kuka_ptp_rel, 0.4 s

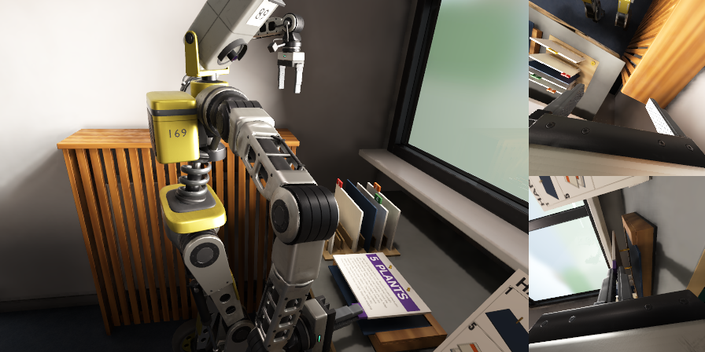R joints -2 78 -96 86 -89 -99 83, 211 -498 78, 100 -2 0, 0 -1 -100, 5. L joints 140 37 -108 100 -50 97 -121, 374 150 467, 0 0 -100, 0 100 0, 110. Torso joints 469. Base. Camera -180 -840 590, 39 83 -39, 91 -41 4

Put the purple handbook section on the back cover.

R: PTP_REL {A1 -0.26, A2 -3.94, A3 0.39, A4 -5.20, A5 0.53, A6 0.21, A7 1.28}
R: GRIP(0.0)
